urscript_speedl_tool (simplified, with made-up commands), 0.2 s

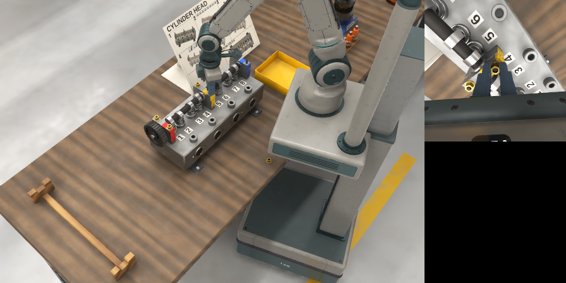R -5 1106 1064, 0 100 0, 25 0 -97, 12. Base. Camera 1312, 0 80 61, 100 0 0

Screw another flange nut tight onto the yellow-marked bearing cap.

speedl(in_tool([0.001, 0.002, -0.001, -0.01, 0.01, 0.89]), a=5)
rq_move(192)
set_base([0.000, 0.000, 0.00])
